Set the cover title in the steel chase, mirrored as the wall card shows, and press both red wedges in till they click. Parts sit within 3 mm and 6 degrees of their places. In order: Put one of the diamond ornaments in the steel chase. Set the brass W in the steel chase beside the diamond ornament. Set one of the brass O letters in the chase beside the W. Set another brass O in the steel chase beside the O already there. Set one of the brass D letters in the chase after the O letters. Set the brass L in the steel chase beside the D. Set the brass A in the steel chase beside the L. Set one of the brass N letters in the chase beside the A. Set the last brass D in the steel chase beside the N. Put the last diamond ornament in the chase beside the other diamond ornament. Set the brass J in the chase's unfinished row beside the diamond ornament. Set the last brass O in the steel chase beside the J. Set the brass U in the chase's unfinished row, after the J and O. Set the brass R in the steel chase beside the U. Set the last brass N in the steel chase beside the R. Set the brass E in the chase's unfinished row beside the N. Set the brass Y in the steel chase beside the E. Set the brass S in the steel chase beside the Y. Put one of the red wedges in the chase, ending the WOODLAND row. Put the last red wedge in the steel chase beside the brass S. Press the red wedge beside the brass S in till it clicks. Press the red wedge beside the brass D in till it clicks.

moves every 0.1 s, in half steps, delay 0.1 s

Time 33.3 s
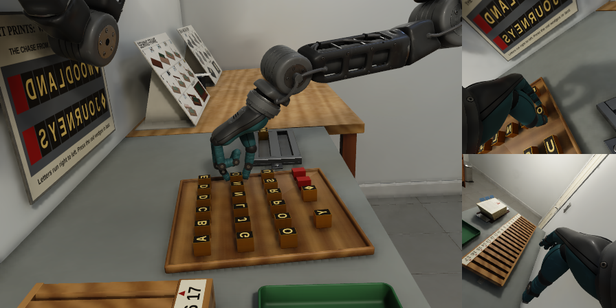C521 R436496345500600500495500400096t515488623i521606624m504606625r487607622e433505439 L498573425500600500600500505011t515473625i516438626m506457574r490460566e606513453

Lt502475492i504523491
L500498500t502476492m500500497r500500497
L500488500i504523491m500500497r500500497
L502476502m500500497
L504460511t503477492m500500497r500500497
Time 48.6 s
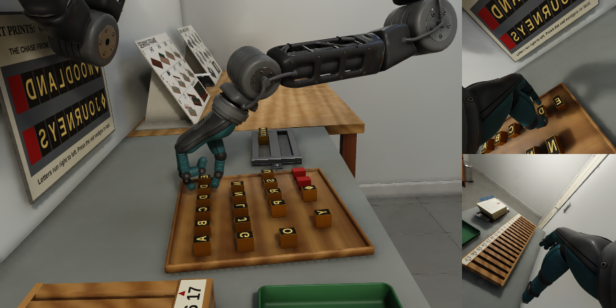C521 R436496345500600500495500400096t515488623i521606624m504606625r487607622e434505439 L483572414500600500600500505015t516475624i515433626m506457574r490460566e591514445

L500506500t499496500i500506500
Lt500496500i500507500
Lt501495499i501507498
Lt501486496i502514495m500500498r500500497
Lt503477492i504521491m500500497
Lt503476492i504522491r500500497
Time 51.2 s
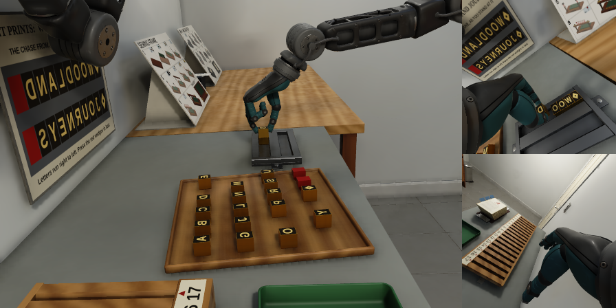C521 R436496345500600500495500400096t515488623i521606624m504606625r487607622e434505439 L516567477500600500600500495009t517471624i515438626m506455563r490456555e628501481

hold
hold
hold
L500500500500504500500
L500504502500508500500
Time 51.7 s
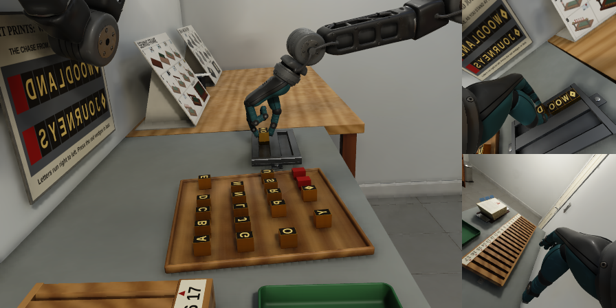C521 R436496345500600500495500400096t515488623i521606624m504606625r487607622e434505439 L516569477500600500600500495009t517471624i515438626m506455563r490456555e628501480

L499508504500510500500
L499510506
L499512504
L501512504
L502510502
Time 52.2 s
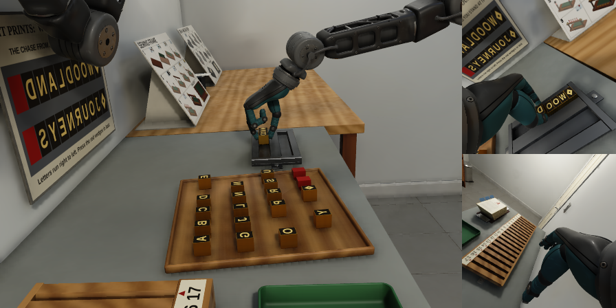C521 R436496345500600500495500400096t515488623i521606624m504606625r487607622e434505439 L516572478500600500600500490009t517471624i515438626m506455563r490456555e627502478

L500506502t500477492
hold
L500502500
hold
hold
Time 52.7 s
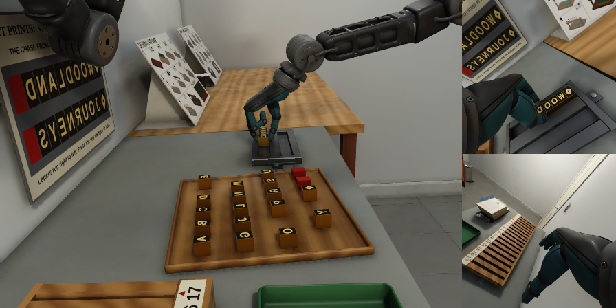C521 R436496345500600500495500400096t515488623i521606624m504606625r487607622e434505439 L516572478500600500600500490009t516471624i515438626m506455563r490456555e627502478

L500500500t500487497i502513496
L500498500t500499500i500501500
Lt500502500i500498500
L500496500t501503500i500496500
L500488500t500508499i500490499m500500502r500501502
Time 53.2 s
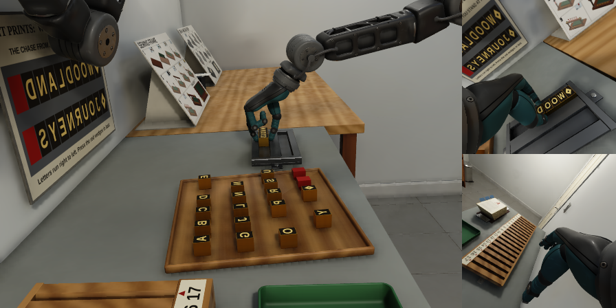C521 R436496345500600500495500400096t515488623i521606624m504606625r487607622e434505439 L516572478500600500600500490013t516474625i515436626m506455563r490456555e627502478

L500478500t500510499i500489499m500500504r500501505
L499468494t499505500i499493500m500500506r500501505
L496466483i500498500m500500506r500501505
L489474448m500500506r500501505
L484488418500498502500t500499500m500501505r500501504
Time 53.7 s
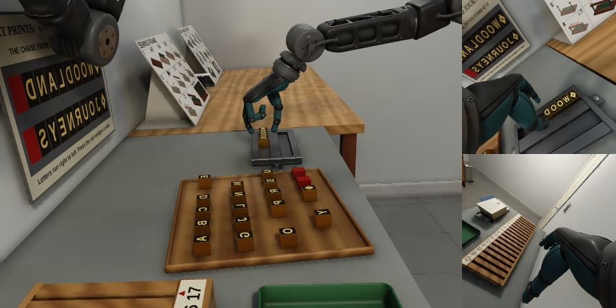C521 R436496345500600500495500400096t515488623i521606624m504606625r487607622e434505439 L515565474500600500600500490025t515481624i515427625m506456570r490458562e627503477

L480498397500494500500t500499500r500502504
L481502395500494500500m500500502r500501502
L479502395500494500500m500500501
L479500393500494500500
L481500393500492500500
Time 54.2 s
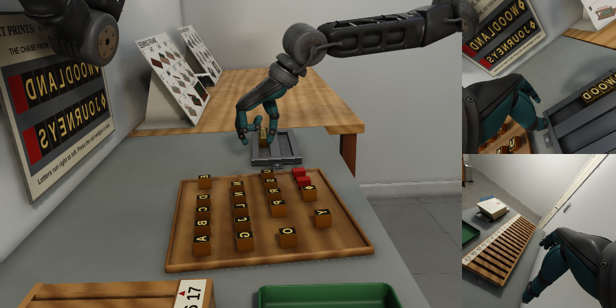C521 R436496345500600500495499400096t515488623i521606624m504606625r487607622e434505439 L510565448500600500600500495023t515480624i515427625m506457574r490460566e622507462

L479500393500492500500
L481502393500494500500
L479500395500494500500
L481500393500494500500
L481500395500492500500
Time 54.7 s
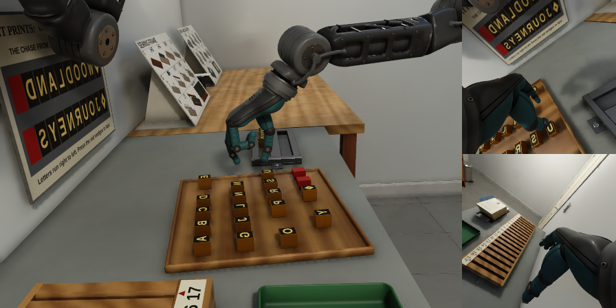C521 R436496345500600500495500400096t515488623i521606624m504606625r487607622e434505439 L505565422500600500600500500023t515480624i515427625m506457574r490460566e614510448

L479502393500492502500
L480502397500494502500
L482506406500496500500
L486508419
L489508442
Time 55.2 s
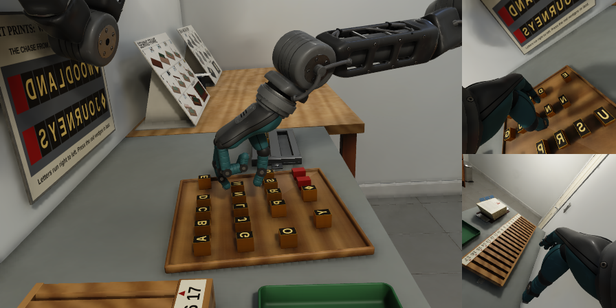C521 R436496345500600500495499400096t515488623i521606624m504606625r487607622e434505439 L500566397500600501600500505023t515480624i515427625m506457574r490460566e605509434

L494506464
L497504485
hold
hold
hold
L500514500t500495500i500504500
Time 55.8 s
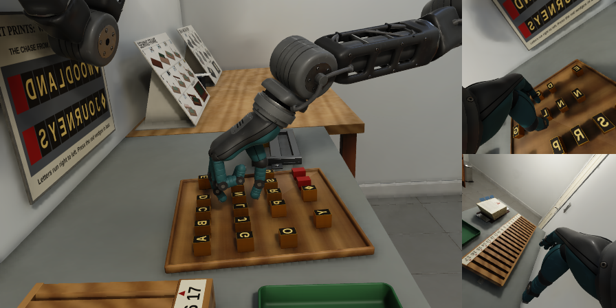C521 R436496345500600500495500400096t515488623i521606624m504606625r487607622e434505439 L500567392500600500600500505023t515480624i515427625m506457574r490460566e603508432

L500526502
L500532502i500504500
L500524502t500496500i500505500
L500514500t500496500
Li500505500
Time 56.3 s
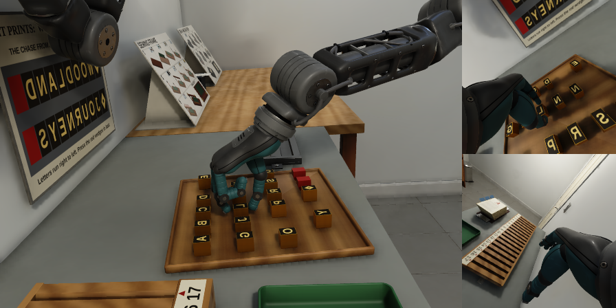C521 R436496345500600500495500400096t515488623i521606624m504606625r487607622e434505439 L500573392500600500600500505014t515474624i516433625m506457574r490460566e602509432

Lt500496500i500505500
Lt500496500i500505500
Lt500497499i500503499
Lt500489496i501511496m500500498r500500498
Lt501480493i503519493m500500497r500500497
L500498500t502478492i504521492
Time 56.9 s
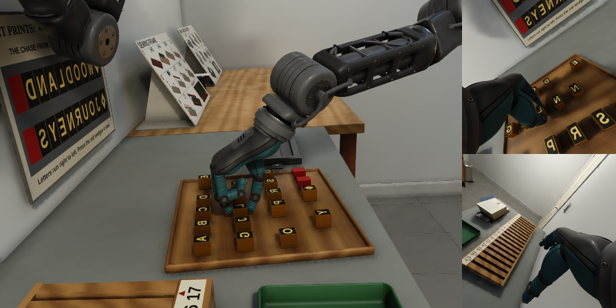C521 R436496345500600500495500400096t515488623i521606624m504606625r487607622e434505439 L500573393500600500600500505009t515471624i515437625m506456573r490460565e602509432

L500486500m500500497r500500497
L502474502t502479493i503521492m500500497r500500497
L503460515m500500497
L508456537m500500497r500500497
L515468571500502500500
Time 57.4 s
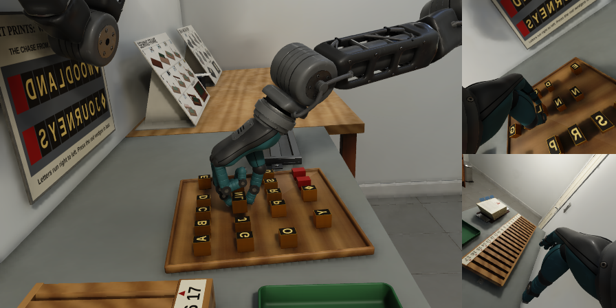C521 R436496345500600500495500400096t515488623i521606624m504606625r487607622e434505439 L500567394500600500600500505008t515470624i515437625m506456569r490460560e605509434

L519488599500504500500t503479493m500500497r500499497
L521500614500504500500
L521500614500504500500m500500497r500499498
L523500614500504500500
L523500614500506500500
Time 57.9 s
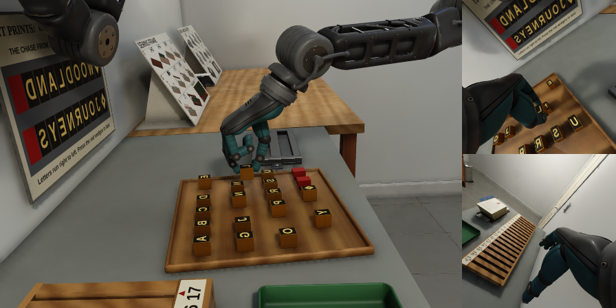C521 R436496345500600500495500400096t515488623i521606624m504606625r487607622e434505439 L505564419500600500600500502008t515470624i515437625m507456565r490458557e615509448

L523500616m500499499r500499499
L523500614500504500500e531490571
L521500614500506500500e529488572
L523500614e528484568
L523500614500506498500
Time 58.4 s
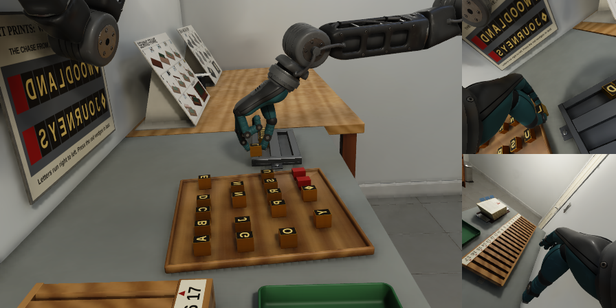C521 R436496345500600500495500400096t515488623i521606624m504606625r487607622e434505439 L511565448500600500600500498009t515470624i515437625m507455563r490457556e623506465

L522500612
L517504596500504500500
L514512575
L511520541
L504522517
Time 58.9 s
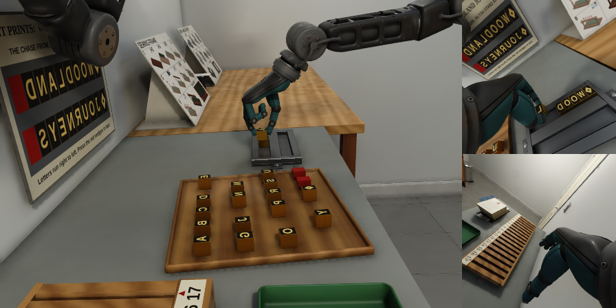C521 R436496345500600500495500400096t515488623i521606624m504606625r487607622e434505439 L515566471500600500600500495009t515470624i515437625m507455563r490457556e628502477

L500516500
hold
hold
hold
L502500500
L503504505
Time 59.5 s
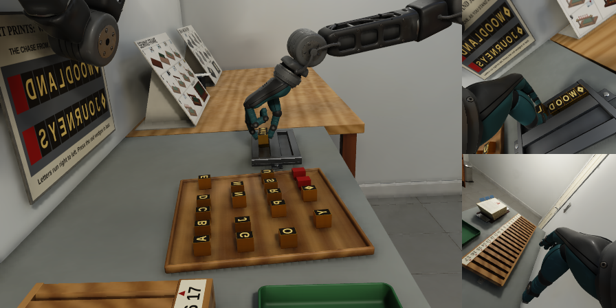C521 R436496345500600500495500400096t515488623i521606624m504606625r487607622e434505439 L516569472500600500600500495009t515470624i515437625m507455563r490457556e627502477

L505508507
L503510507
L501510504
L499510504
L499510504
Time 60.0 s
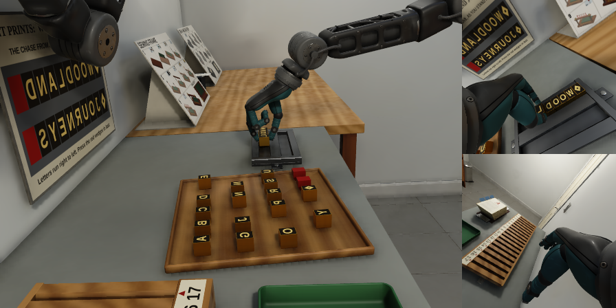C521 R436496345500600500495500400096t515488623i521606624m504606625r487607622e434505439 L516571473500600500600500495009t515470624i515437625m507455563r490457556e627502478

L499508504
L500506502
hold
hold
hold
